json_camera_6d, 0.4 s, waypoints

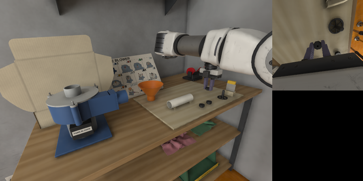R 447 -16 771, 9 93 36, 44 29 -85, 25. Base. Camera 362, -9 -93 -36
{"arm": {"position": [0.447, -0.016, 0.771], "rotation": [0.893, -0.233, 0.385, 0.442, 0.290, -0.849], "gripper": 0.025}, "base": [0.000, 0.000, 0.000]}

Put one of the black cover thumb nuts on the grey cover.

{"arm": {"position": [0.322, -0.031, 0.728], "rotation": [0.619, -0.333, 0.712, 0.781, 0.159, -0.604], "gripper": 0.000}, "base": [0.000, 0.000, 0.000]}
